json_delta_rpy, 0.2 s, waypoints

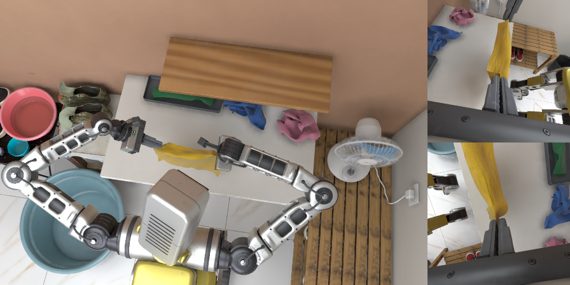R 370 -100 1052, 18 21 -96, 98 1 18, 3. L 370 117 1080, 0 -76 -65, -100 0 0, 2. Base. Camera -19 -168 2320, 32 7 -94, 16 -99 -2

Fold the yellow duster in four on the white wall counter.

{"right": {"position": {"x": 18.0, "y": -1.7, "z": -47.5}, "rotation": {"roll": 0.0, "pitch": 0.1, "yaw": -0.1}, "grip": 0.04}, "left": {"position": {"x": 18.8, "y": 0.9, "z": -48.2}, "rotation": {"roll": -0.9, "pitch": 0.1, "yaw": 0.0}, "grip": 0.04}}
